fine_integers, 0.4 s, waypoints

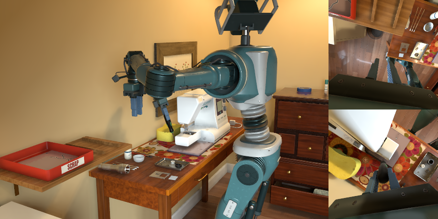R 510 -192 946, -27 -18 -95, -71 70 7, 25. L 359 328 1095, 1 0 -100, 1 -100 0, 24. Base. Camera -365 1397 1382, 48 -85 -21, -87 -49 -2
51048,-19230,94577,10993,-25912,857,2529,35853,32763,109533,31370,99,91,2427,0,0,0

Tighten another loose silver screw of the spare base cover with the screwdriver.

51293,-19273,94560,21171,-18627,-1277,26,35833,32749,109498,31369,100,92,2478,-18,-5,0
